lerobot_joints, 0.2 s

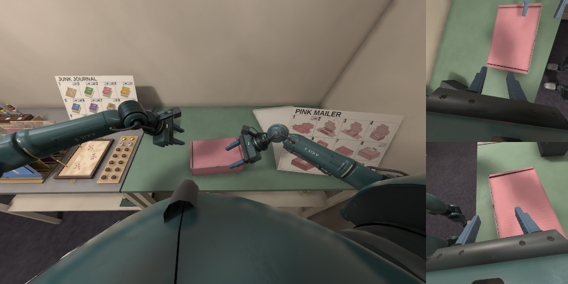R joints 24 49 -42 104 -93 58 -62, 421 -135 131, 11 71 -69, 99 -6 9, 74. L joints 73 40 -86 106 -111 53 -31, 495 54 208, 31 -46 -83, -93 5 -37, 42. Torso joints 503. Base. Head -9 50. Camera 105 -12 626, 63 -10 -77, -16 -99 0
{"right_j1.pos": 23.9, "right_j2.pos": 48.9, "right_j3.pos": -41.8, "right_j4.pos": 104.2, "right_j5.pos": -92.6, "right_j6.pos": 58.3, "right_j7.pos": -61.7, "right_grip.pos": 67, "left_j1.pos": 72.9, "left_j2.pos": 40.2, "left_j3.pos": -86.4, "left_j4.pos": 105.5, "left_j5.pos": -110.9, "left_j6.pos": 52.9, "left_j7.pos": -30.7, "left_grip.pos": 38, "t1.pos": 502.8, "forward.pos": 0.0, "left.pos": 0.0, "turn_left.pos": 0.0, "pan.pos": -9.1, "tilt.pos": 50.2}

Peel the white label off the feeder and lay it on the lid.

{"right_j1.pos": 27.3, "right_j2.pos": 48.7, "right_j3.pos": -41.4, "right_j4.pos": 99.9, "right_j5.pos": -90.3, "right_j6.pos": 62.0, "right_j7.pos": -63.7, "right_grip.pos": 31, "left_j1.pos": 72.9, "left_j2.pos": 40.5, "left_j3.pos": -87.0, "left_j4.pos": 102.5, "left_j5.pos": -114.7, "left_j6.pos": 48.5, "left_j7.pos": -33.3, "left_grip.pos": 22, "t1.pos": 502.4, "forward.pos": 0.0, "left.pos": 0.0, "turn_left.pos": 0.0, "pan.pos": -9.2, "tilt.pos": 50.2}
